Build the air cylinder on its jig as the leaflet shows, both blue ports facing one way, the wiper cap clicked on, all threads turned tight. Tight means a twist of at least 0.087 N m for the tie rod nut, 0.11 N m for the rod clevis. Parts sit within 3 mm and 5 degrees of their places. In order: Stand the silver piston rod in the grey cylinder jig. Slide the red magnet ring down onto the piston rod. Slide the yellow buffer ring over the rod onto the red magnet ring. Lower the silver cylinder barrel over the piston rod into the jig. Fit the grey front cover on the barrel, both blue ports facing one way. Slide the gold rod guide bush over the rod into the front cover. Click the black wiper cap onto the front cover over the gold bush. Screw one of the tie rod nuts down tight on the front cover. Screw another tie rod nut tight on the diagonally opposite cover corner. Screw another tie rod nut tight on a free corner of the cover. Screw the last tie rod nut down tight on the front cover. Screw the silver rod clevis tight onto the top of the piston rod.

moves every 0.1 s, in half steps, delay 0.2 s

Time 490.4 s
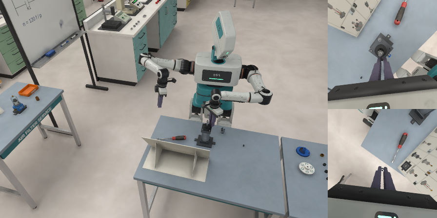C541 R487776572487599497521500402009e461720640 L578800547500600500449500586009e653737543

L500500498498516500500
hold
hold
L500500498500500500510
L500500498500500500504
hold
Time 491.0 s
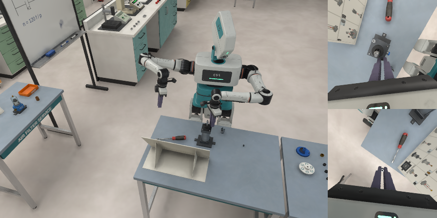C541 R487776572487599497521500402009e461720640 L578800546500600500475500597010e653737543

hold
hold
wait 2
L500482502
L504464501
L522464495500502500500
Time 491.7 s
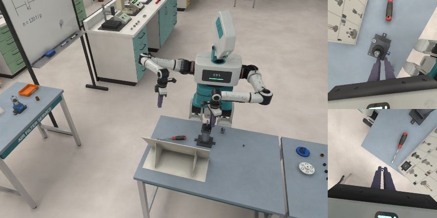C541 R487776572487599497521500402009e461720640 L579800546500600500475500597014e653736543

L546476486500504500520
L579498477500504500500
L603520472500506498500
L612538470502506499500
L612546470500506500500
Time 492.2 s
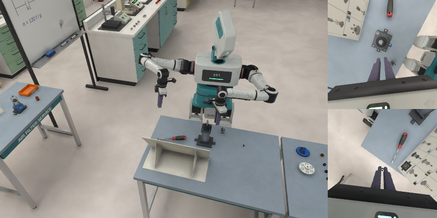C541 R487776572487599497521500402009e461720640 L589794543500600499477501597020e664734544

L610552470500506500500
L605556471500504498500e589518541
L603562470500504498500
L597566473500506498500
L579568479
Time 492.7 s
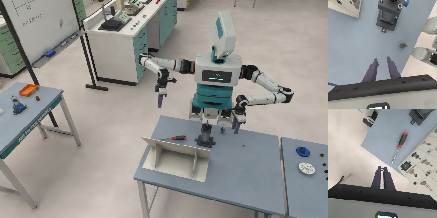C541 R487776572487599497521500402009e461720640 L619807535500600500483500598034e692741553

L559564483498504500500
L531550489
L511536496
L500522500
L500512500
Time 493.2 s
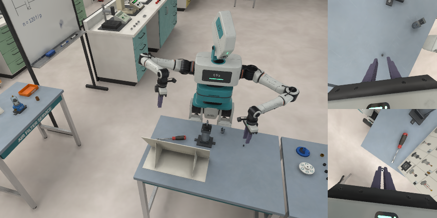C541 R487776572487599497521500402009e461720640 L638824529500600500487500599034e705747563

hold
hold
hold
hold
L500524500500498500500
L498546501
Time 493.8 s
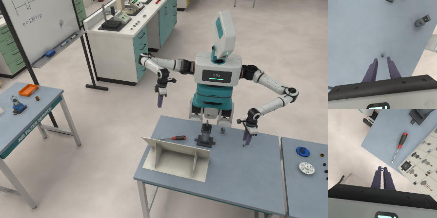C541 R487776572487599497521500402009e461720640 L638827529500600499487501599034e705749563

L500544502500498500500
L500532500500498500466
L500520500
L500512500
hold
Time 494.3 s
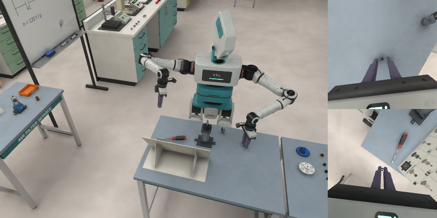C541 R487776572487599497521500402009e461720640 L638837530501600500485500599034e704752562

hold
hold
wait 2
L498478500500502500500
L492454500500504500500
L467434503500510500500
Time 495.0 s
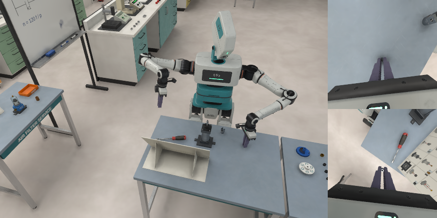C541 R487776572487599497521500402009e461720640 L638838530500600500485501599009e704753562

L439422505502516500500e463468467
L417416505502522499500
L406420505500524498500
L400426506500524500500
L396428507500522502500
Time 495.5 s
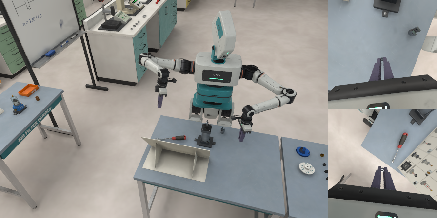C541 R487776572487599497521500402009e461720640 L626819530500600500497500600009e696746556

L394430506500524500500
L392434506500524500500
L390438507500524502500
L391444508500526502500
L408458506500524500500
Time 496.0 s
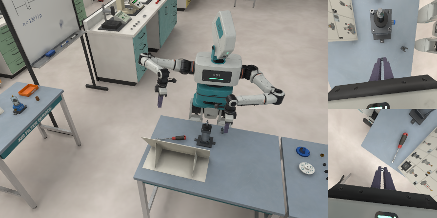C541 R487776572487599497521500402009e461720640 L597799532501600500520500598009e670738545

L434476503500518500500
L461496501500510502500
L484510500500506502500
L494514499
L498508500
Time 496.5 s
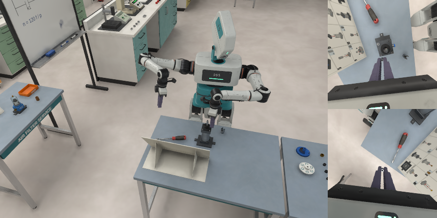C541 R487776572487599497521500402009e461720640 L575790534501600500538499592009e648733544

L500504500
hold
hold
L500500500
hold
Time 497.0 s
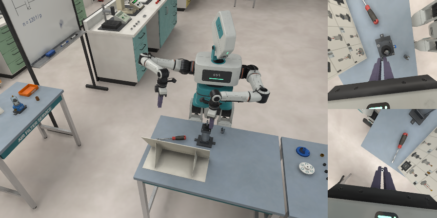C541 R487776572487599497521500402009e461720640 L575792534501600500539500592009e648734544

hold
L500514498
L500526498
L500530498
L500526500
L500520500
L500516500500510502500
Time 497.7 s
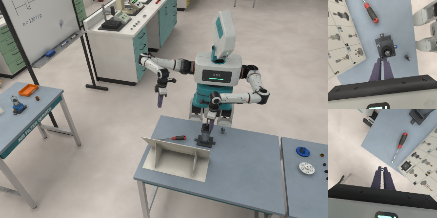C541 R487776572487599497521500402009e461720640 L575797533501600500539499592009e648736544

L498510500500550502500
L497504497500592500500
L495502497500612498500
L495502497500616500500
L494502499500616500500
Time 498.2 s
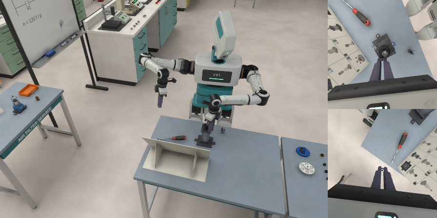C541 R487776572487599497521500402009e461720640 L574800533500600500570500571009e648738544

L496502501500606500500
L498502501500566500500
hold
hold
L502500500500500500500
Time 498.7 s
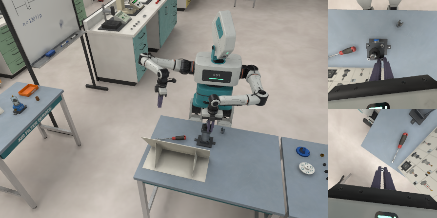C541 R487776572487599497521500402009e461720640 L573800532500600500599500484009e647738544

hold
hold
L502502500500498500510
L502502500500492500505
L504502499500456500500
L506502499500416500500
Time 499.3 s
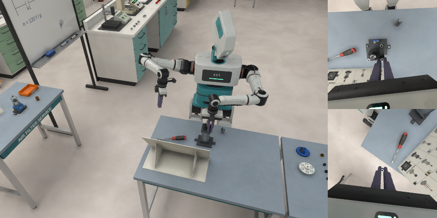C541 R487776572487599497521500402009e461720640 L573800532500600500598500483009e647738544

L506500499500400500500
L506498499500398500500
L506498501500400500500
L505500503500400500500
L505500505500398500500e508494500
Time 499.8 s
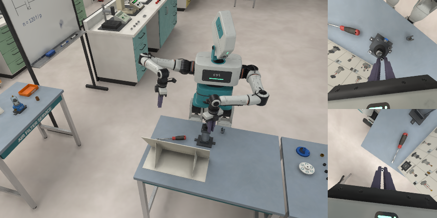C541 R487776572487599497521500402009e461720640 L574800532500600500585500552014e648738544

L503500507500406500486
L501500504500442500500
L500502500500488500500
L499502496500548500500
L497502493500594500500
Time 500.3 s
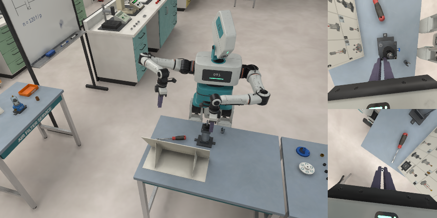C541 R487776572487599497521500402009e461720640 L575800533500600500519500598010e649737543

L496502493500612500500
L493502494500616500500
L493502496500616500500
L490502498500616500500
L490502500500616500500
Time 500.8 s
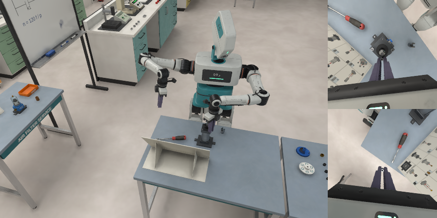C541 R487776572487599497521500402009e461720640 L574800532500600500584500554009e648738544

L492502500500608500510
L496502501500568500505
L498502500500514500500
L504502499500452500500
L506498499498406500500
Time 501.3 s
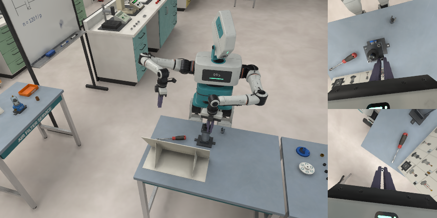C541 R487776572487599497521500402009e461720640 L572800532500600500593500462009e646738544

L508498500498388500500
L510500502500384500500
L509500504500384502500
L507500506500384502500
L504498507500384500500
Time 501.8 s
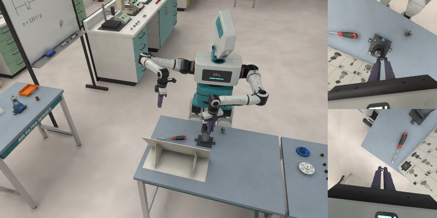C541 R487776572487599497521500402009e461720640 L574800532501600500591500541014e648738544

L503500507502392500486
L501500504500434500500
L502500500500486500500
L499500498500546500500
L497500493500594500500
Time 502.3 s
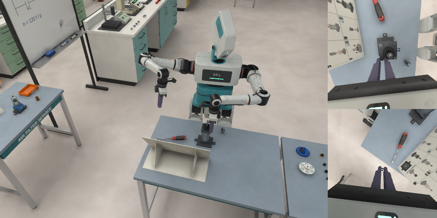C541 R487776572487599497521500402009e461720640 L575800533500600500520500598012e649738543

L496500493500614500500
L493500494500616500500
L493500496500616500500
L490500498500616500500
L492500500500616500500
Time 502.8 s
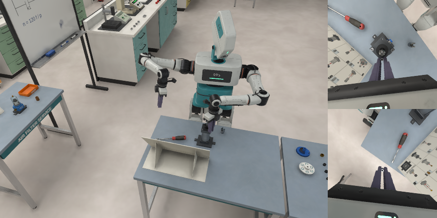C541 R487776572487599497521500402009e461720640 L574800532500600500584500554010e648738544

L492500500500608500510
L496500501500566500504
L498500500500522500500
hold
hold
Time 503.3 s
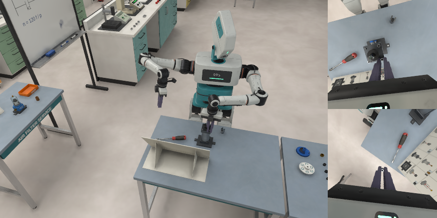C541 R487776572487599497521500402009e461720640 L572800532500600500593500462010e646738544

hold
hold
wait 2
L504500501500450500500
L508500500500400500500
L508500500500386500500
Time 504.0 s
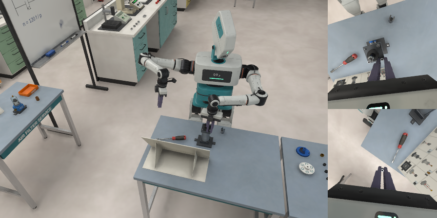C541 R487776572487599497521500402009e461720640 L572800532500600500594500466014e646738544

L508500502500384500500
L507498504500384500500
L507498504500384500500
L504500507500384500500
L504500509500392500486e508494500
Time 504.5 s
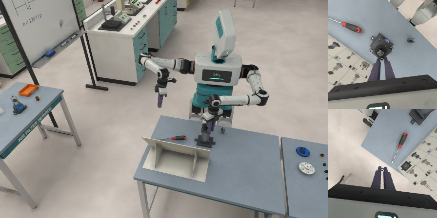C541 R487776572487599497521500402009e461720640 L574800532500600500580500560014e648738544

Re500504500 L503500505500434500500e504492501
L500500500500486500500
L499502496500546500500
L497498493500594500500
L496500493500612500500
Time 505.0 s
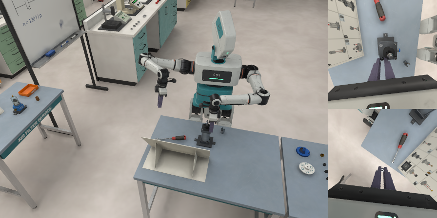C541 R487776572487599497521500402009e461720640 L575800533500600500526500597010e649737544

L493500494500616500500
L491500496500616500500
L490500498500616500500
L490500500500616500500
L492500500500608500510
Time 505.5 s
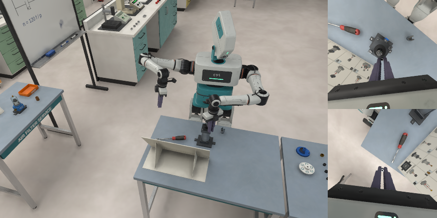C541 R487776572487599497521500402009e461720640 L574800532500600500594500534010e648738544

L494498501500566500504
L498498500500514500500
L502498499500454500500
L508500500500406500500
L510502500500386500500
